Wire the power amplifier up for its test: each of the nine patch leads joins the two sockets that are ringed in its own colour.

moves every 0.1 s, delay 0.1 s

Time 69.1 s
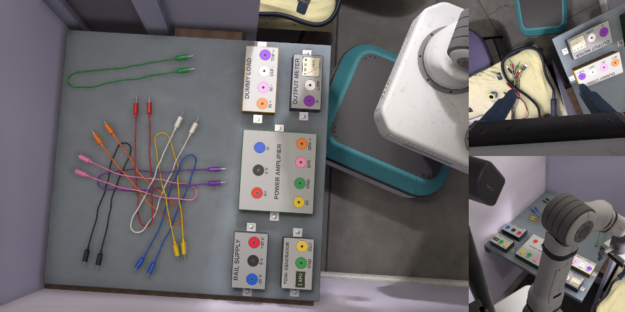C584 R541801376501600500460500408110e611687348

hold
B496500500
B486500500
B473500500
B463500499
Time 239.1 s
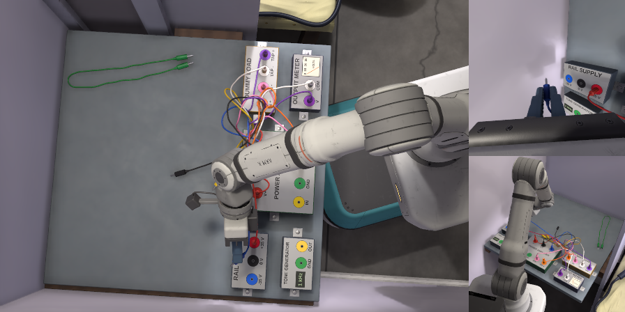C584 R502812227506563423504577563011e557705287

R509503482510509472500
R509505483512510474500
R509507484514510475500
R508510486516511476500
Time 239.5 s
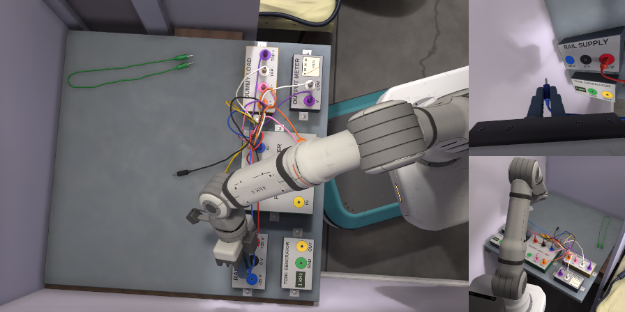C584 R506814219523569431540558571011e555708281

R507514488517512477500
R506519490518512479500
R505525492519511481500
R504531494516509484500
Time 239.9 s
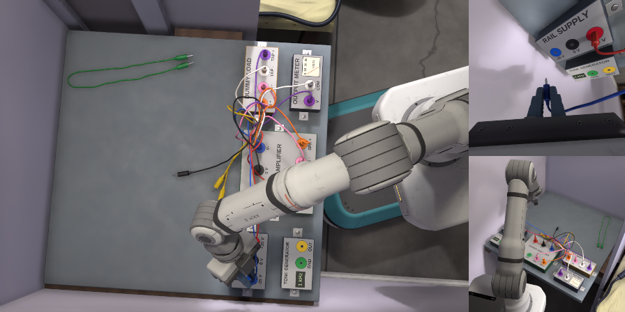C584 R509821214537575446565521573011e551713274

R503535497511506488500
R502530499506503493500
R501522500502501496500
R500511500
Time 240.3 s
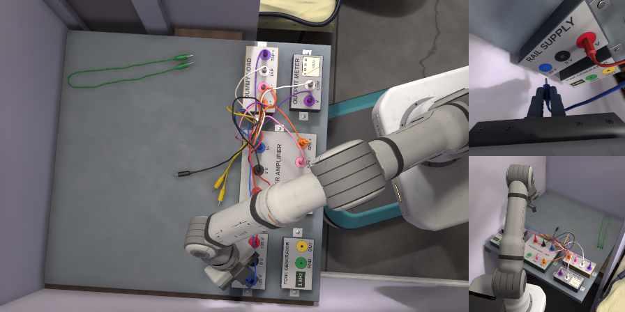C584 R510834213545577454572500570011e544723268

hold
hold
hold
R500500500501500500500
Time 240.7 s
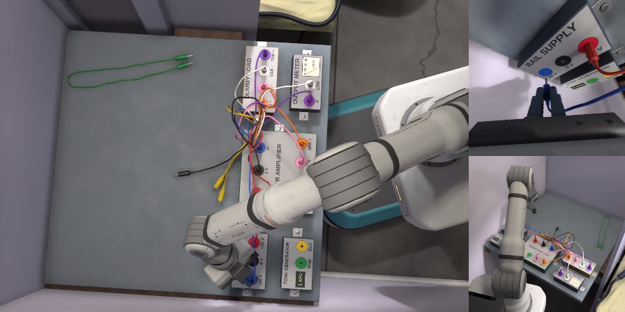C584 R510836213545576454572500570011e542725267

hold
hold
R500503500
R500507500499500499500
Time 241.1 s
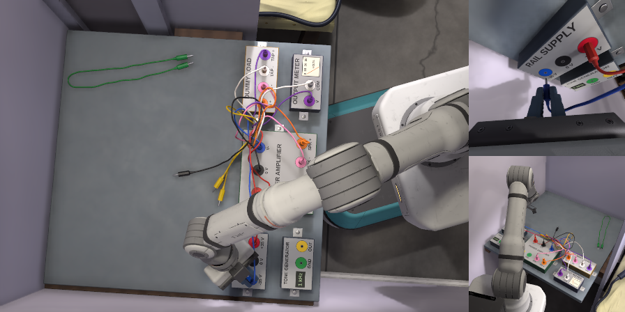C584 R510836213545577454572499570011e542725267

R500508500
R500506500
R500504500
R500503500
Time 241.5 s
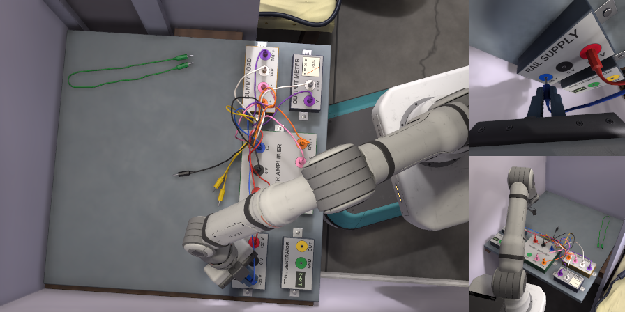C584 R509839213546576454572499570011e541727267

R500502500
R500501500
hold
hold
R500503500
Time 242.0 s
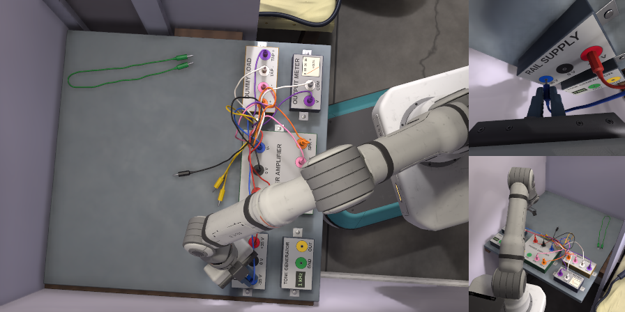C584 R509840213546576454572499570011e540728266

R500506500
R500509500
R500511500
R500512499
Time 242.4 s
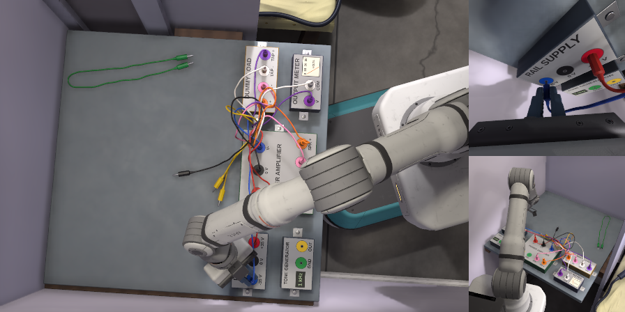C584 R509841213546575453572499570011e540729266

R501513499
R501513499
R501509499
R501504499
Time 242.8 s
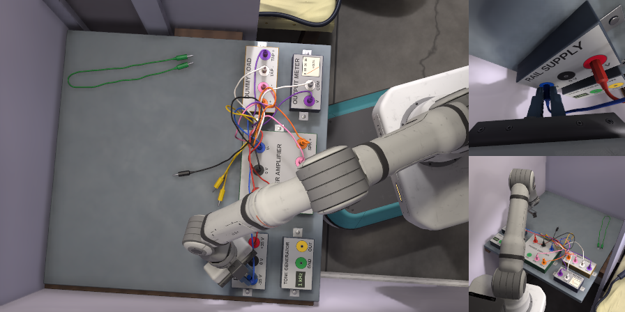C584 R509843213547575453572499570011e539730266

R501499500
R501498500
hold
hold
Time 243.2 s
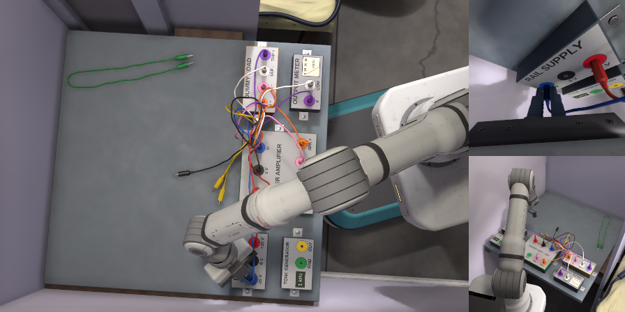C584 R509843213546576453572499569011e539729266

R500499500
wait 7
R500500500500500500510
hold
hold
hold
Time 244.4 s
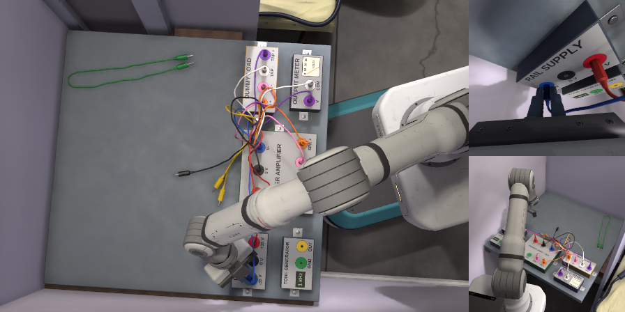C584 R509843213546576454572499570013e539730266

R500498501
R498493503
R494488506
R491483510
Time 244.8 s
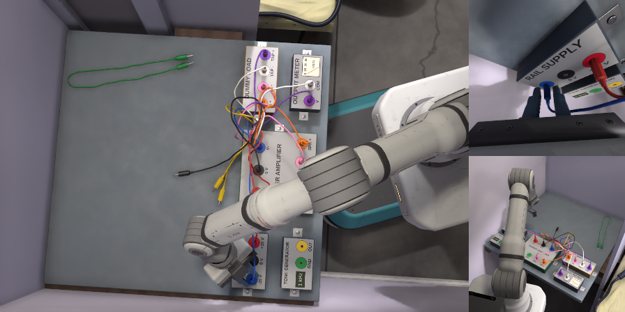C584 R509842214546576454572499570021e539729266

R489478513499501501500
R490473514498501505500
R490470516497502510500
R488471523496502518500
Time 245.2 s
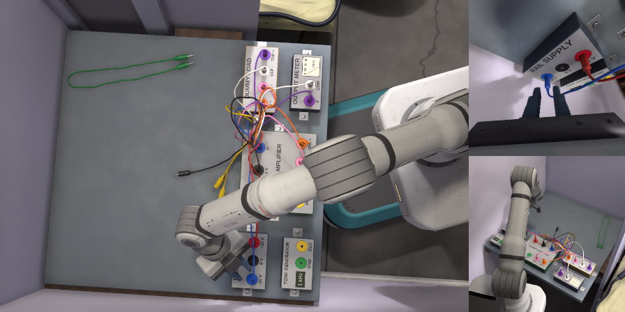C584 R504833219543577452572502569021e542724271

R484475530496502525500
R483481533498501528500
R484486534501499529500
R484491533505498528500
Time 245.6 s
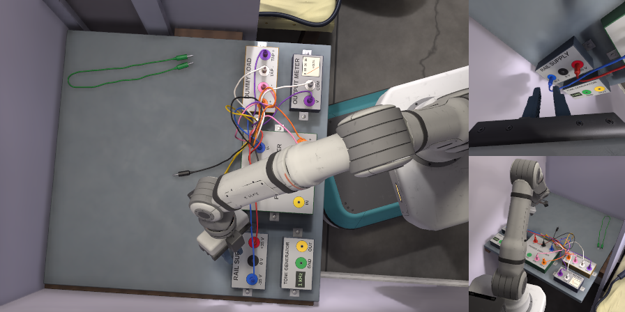C584 R498823230515583447569530566021e553709281

R484493534508498527500
R484495533511497526500
R484497533513496525500
R485499533516495524500
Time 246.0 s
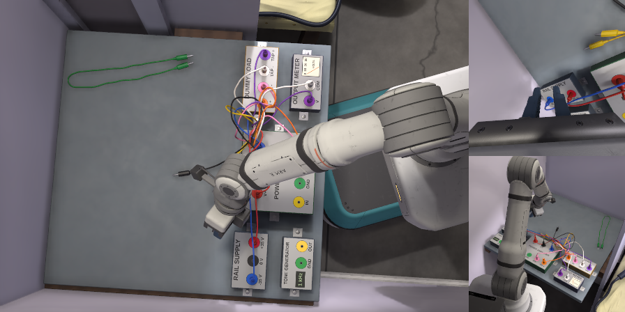C584 R491819244482588456550547573021e564701287

R485502533518494522500
R486504533521494519500
R485507533523494517500
R485510532524494514500
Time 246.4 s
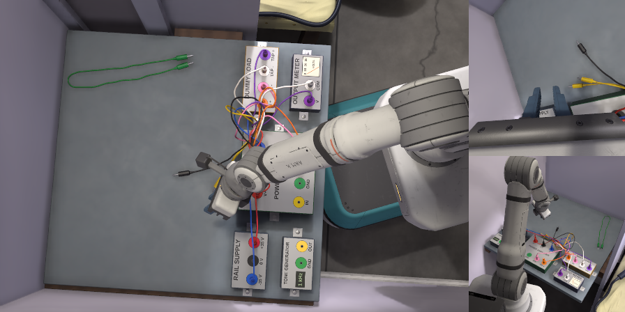C584 R485820259456587475529539587021e568698288

R486516532525494511500
R488521528523495506500
R491525522518497502500
R494523514511499500500
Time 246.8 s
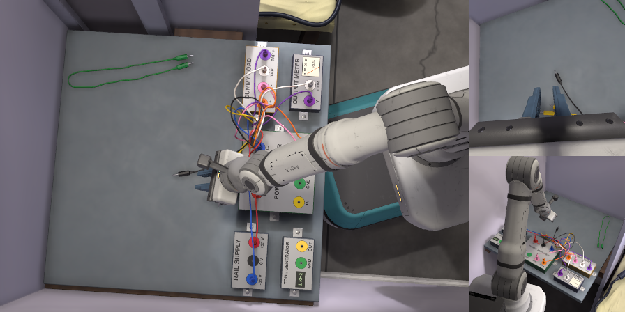C584 R479826272444583500516511598021e563701286

R497518507505500499500
R499510502
hold
hold
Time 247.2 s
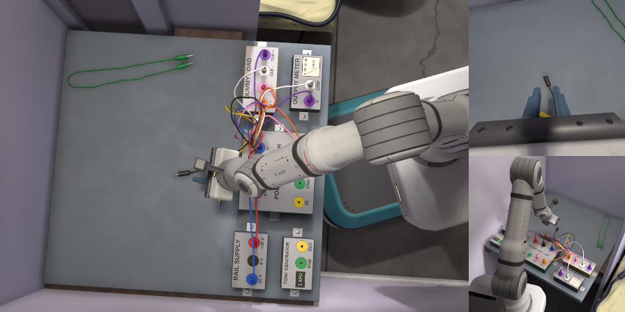C584 R477834276444582508515500599021e557706284

R499501500500500500504
R490505502501500503500
R480511504502501508500
R478521503502501512500
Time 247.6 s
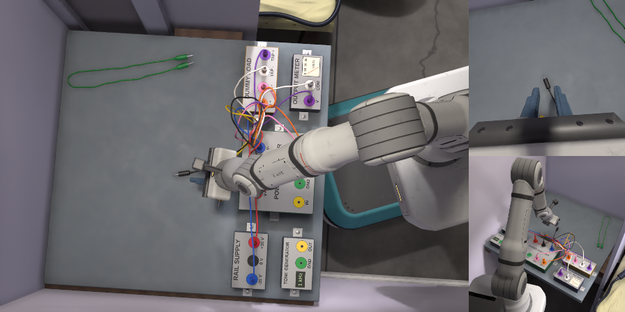C584 R474835277441581509515500599025e555707284

R482528502502501513500
R490530500501500511500
R496529500501500508500
R499524500501500505500
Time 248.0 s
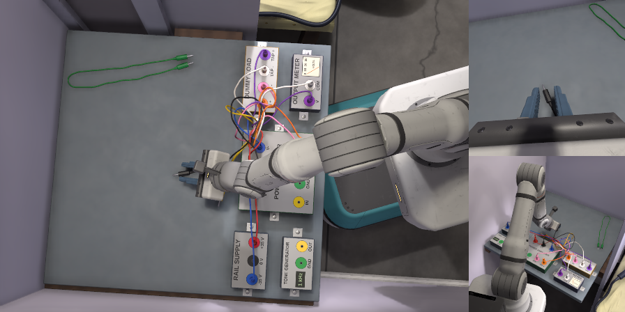C584 R468847277429570511516500599025e544718280

R500517500
R500510500
R500505500
R500502500
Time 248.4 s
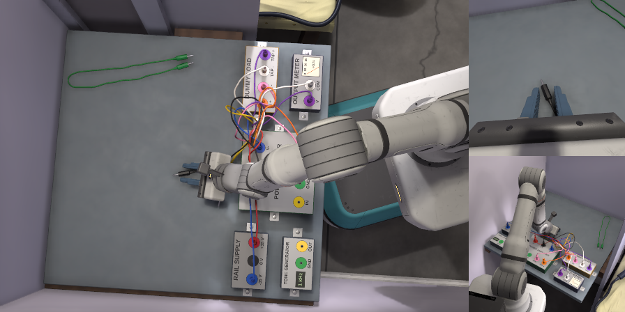C584 R467854277427567512516500599025e538725278

hold
R500500500500500500475
hold
hold
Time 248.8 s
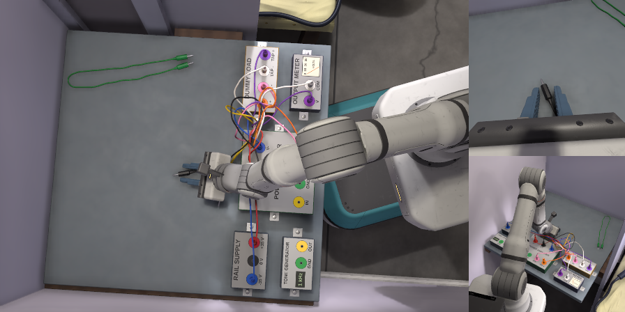C584 R467854277427567512516500599024e538726278

hold
hold
hold
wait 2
R501489499499500501500
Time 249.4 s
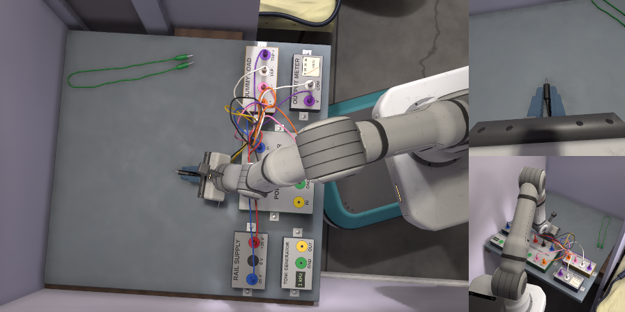C584 R467854277427567512516500599011e538726278

R503477497499500502500
R507466490497499501500
R512461483494498499500
R517459475490497495500
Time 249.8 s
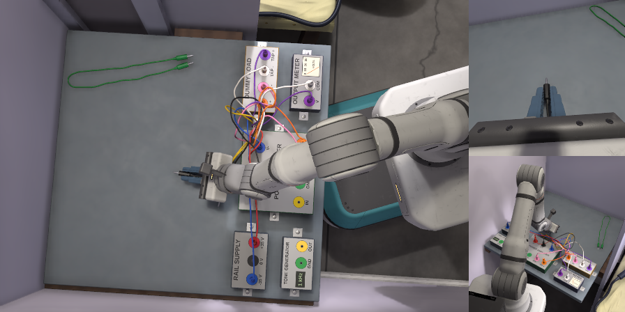C584 R469846275426566510515502599011e543719279

R522461467487496491500
R526466461485496485500
R527471459485496481500
R524479462486496481500
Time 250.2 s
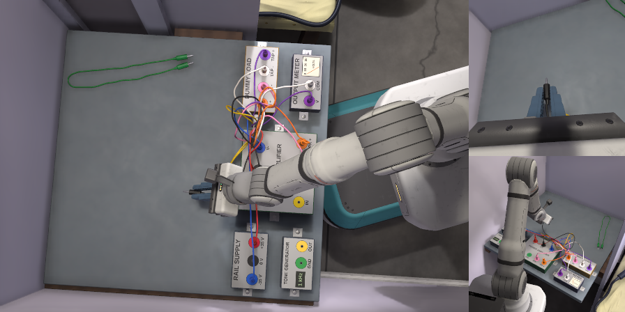C584 R478829262435576494512518598011e560704281

R521486467489497481500
R519489470491498480500
R520490468491498477500
R522492466492497473500
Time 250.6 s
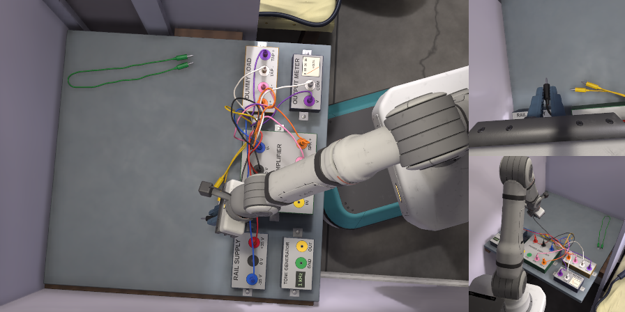C584 R487822248459589478515530594011e568699282

R521495468494497470500
R519498471497497470500
R518502474499497470500
R516506477501496470500
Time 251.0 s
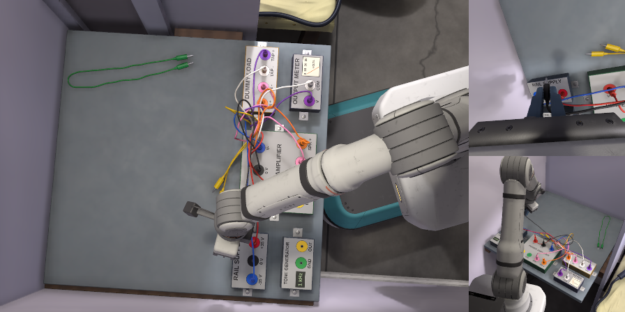C584 R496820235498595470524529592011e563703279

R514511481503496470500
R512515484505496471500
R510520488506497475500
R507525493506498480500
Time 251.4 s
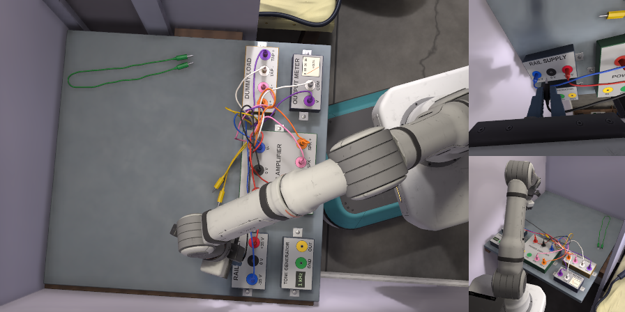C584 R502824226540588476529513595011e548717271

R504525497504499487500
R502521499502499494500
R505515500
R510511500
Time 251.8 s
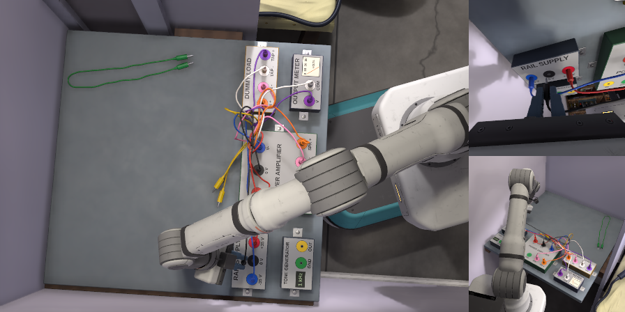C584 R504834224558579483528501596011e538731265

R514504499
R515498499
R510497499
hold
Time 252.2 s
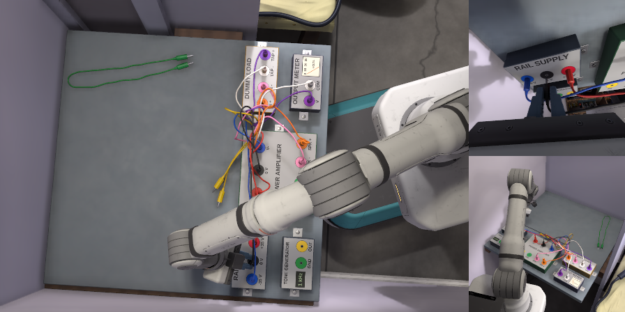C584 R509836224558579483528501596011e540730265

hold
hold
R500503501500500499500
R499507501500500498500
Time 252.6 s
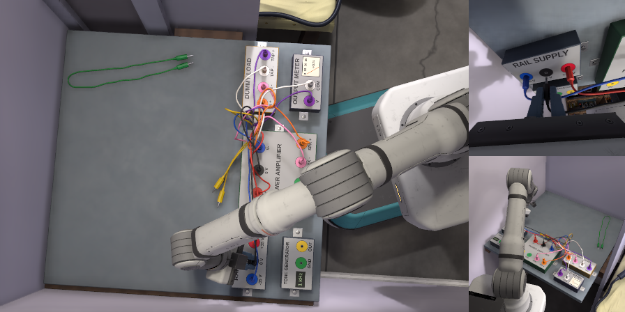C584 R510836224558579483528501596011e540729264

R499508500
R500506499
R501504500
R500503500
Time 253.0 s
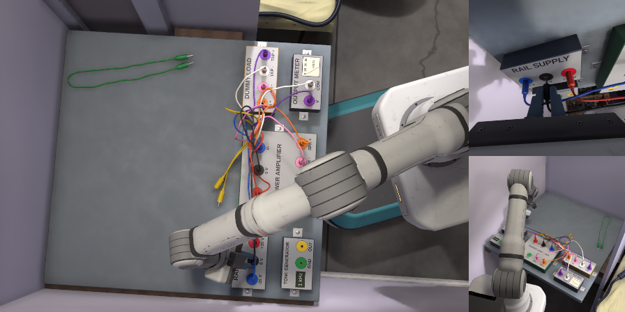C584 R510839224560578483527500596011e539732264

R500502500
hold
hold
R500503500
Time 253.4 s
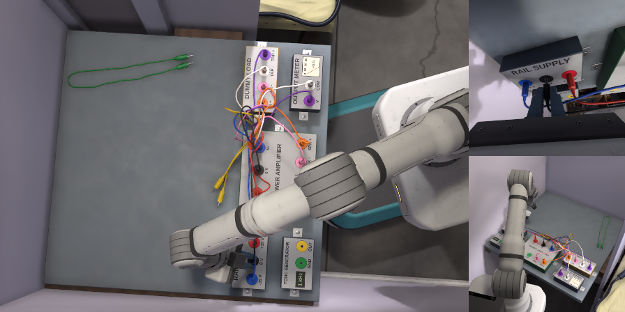C584 R510840224560578483528500596011e538732264

R500506500
R500509500
R500511500
R500511501
